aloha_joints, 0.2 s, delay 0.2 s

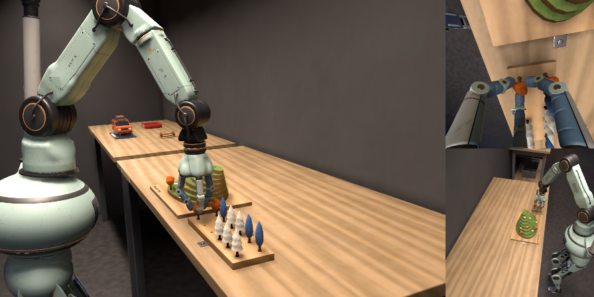R joints 41 32 114 7 31 -8, 332 -298 42, 0 0 -100, 78 -63 0, 22, tips 0 -18 146, 17 9 146, -17 10 146. Torso joints 305. Base. Camera 0 -1280 397, 38 91 -19, 92 -39 -4
[0.711, 0.550, 1.988, 0.122, 0.532, -0.133, 0.15, 0.000, -0.018, 0.146, 0.017, 0.009, 0.146, -0.017, 0.010, 0.146, 0.305, 0.000, 0.000, 0.000]

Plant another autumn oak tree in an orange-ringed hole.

[0.687, 0.464, 2.014, 0.110, 0.587, -0.146, 0.05, 0.000, -0.009, 0.142, 0.004, 0.003, 0.140, -0.004, 0.001, 0.139, 0.305, 0.000, 0.000, 0.000]
